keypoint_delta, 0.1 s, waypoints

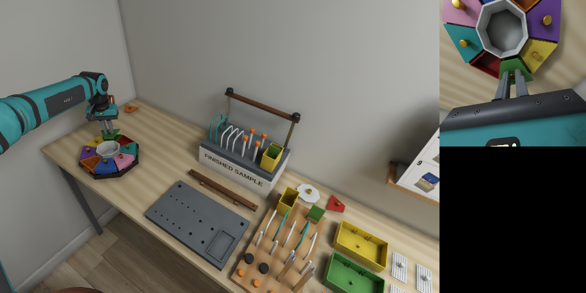R -436 671 793, 1 100 0, -98 1 -19, 12. Base. Camera 764, 5 68 73, 100 -7 0

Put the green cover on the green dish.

R501511501486500496510499501 B500500500
